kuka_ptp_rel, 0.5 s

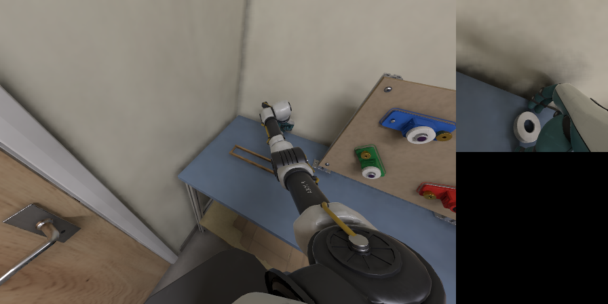R joints 56 34 36 -8 -68 54, 546 -665 837, 0 0 -100, 25 -97 0, 62, tips 15 8 124, 24 85 125, 6 85 125, -10 40 66, -21 39 60. Torso joints 284. Base. Head -30 42. Camera 106 -47 1383, 58 -37 -72, -50 -87 4

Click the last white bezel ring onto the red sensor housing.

PTP_REL {A1 0.22, A2 -0.12, A3 -0.48, A4 -0.19, A5 0.28, A6 0.06}
GRIP(59.6)
SET_thumb({thumb_x 0.0, thumb_y 2.5, thumb_z 0.0})
SET_index({index_x 0.0, index_y -1.9, index_z 0.1})
SET_middle({middle_x 0.0, middle_y -1.9, middle_z 0.1})
